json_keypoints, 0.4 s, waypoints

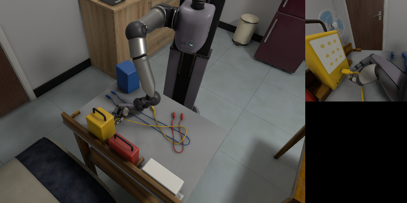R 593 -178 36, 85 -18 -50, -20 -98 0, 4, tips 12 27 104, 13 51 106, 5 37 62, -9 34 55. Base. Camera 1076 136 788, -65 -20 -73, -36 93 7
{"arm": {"points": [490.9, -156.9, 96.1, 595.0, -166.2, 36.0, 590.1, -189.7, 35.9], "thumb": [12.4, 27.2, 104.3], "index": [13.1, 50.9, 105.7], "middle": [5.3, 36.6, 62.1], "ring": [-8.6, 33.8, 55.3]}, "base": [0.0, 0.0, 0.000]}

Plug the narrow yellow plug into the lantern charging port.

{"arm": {"points": [490.9, -156.8, 96.2, 594.6, -168.1, 36.0, 590.5, -187.7, 36.0], "thumb": [15.7, 50.8, 94.5], "index": [17.8, 26.3, 94.6], "middle": [5.3, 36.6, 59.9], "ring": [-8.6, 33.8, 53.1]}, "base": [-0.1, -0.2, -0.001]}
